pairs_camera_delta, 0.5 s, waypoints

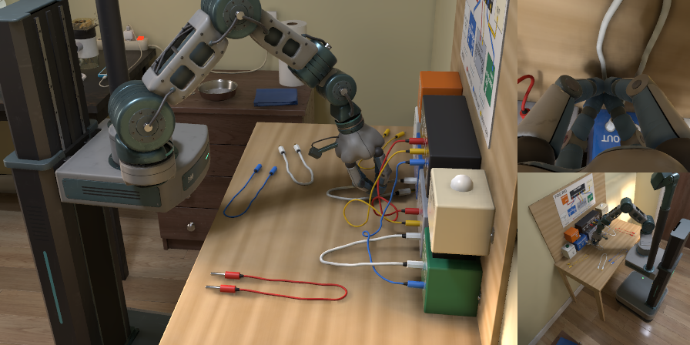R 265 30 1494, 40 81 44, 62 -59 52, 3, tips 0 -11 160, 12 0 159, 0 11 159, -12 0 160. Base. Camera 1551, -5 -88 -47

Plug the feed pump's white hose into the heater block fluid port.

position x=-2 y=+15 z=+6 rotation rx=+0.0 ry=+0.1 rz=-0.1 grip=-3 thumb thumb_x=+0 thumb_y=+11 thumb_z=-6 index index_x=-15 index_y=+0 index_z=-8 middle middle_x=+0 middle_y=-16 middle_z=-9 ring ring_x=+17 ring_y=+0 ring_z=-9 | base forward=+0 left=+0 turn_left=+0.0
